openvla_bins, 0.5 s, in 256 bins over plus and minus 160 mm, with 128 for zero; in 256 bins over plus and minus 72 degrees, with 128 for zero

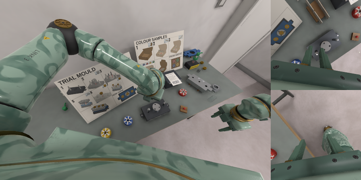R 444 177 508, 0 57 82, 9 82 -57, 63. L 78 35 514, 13 30 94, 91 35 -24, 21. Base. Camera 612, 0 -56 -83

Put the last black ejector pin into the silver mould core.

128 128 128 128 128 128 145 48 84 101 128 128 128 48 128 128 128
